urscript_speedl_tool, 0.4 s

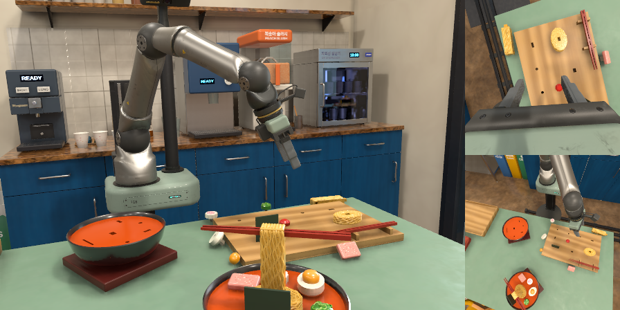R 139 193 925, 39 91 9, 15 3 -99, 68. Base. Camera 1224, -1 19 98, 100 3 0

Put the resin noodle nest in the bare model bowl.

speedl(in_tool([0.081, 0.097, 0.187, 0.07, 0.25, -0.18]), a=5)
rq_move(97)
set_base([0.000, 0.000, 0.000])
